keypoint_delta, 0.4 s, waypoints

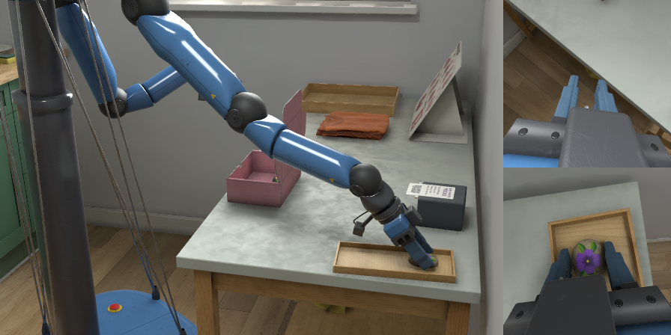R 366 746 1336, 61 78 -13, -21 0 -98, 49. L -37 644 2198, 59 80 15, 24 0 -97, 26. Base. Camera 1530, -1 37 93, 100 3 0

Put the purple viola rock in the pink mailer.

R499477500500499490505499510 L499501499502498502502498502 B500500500
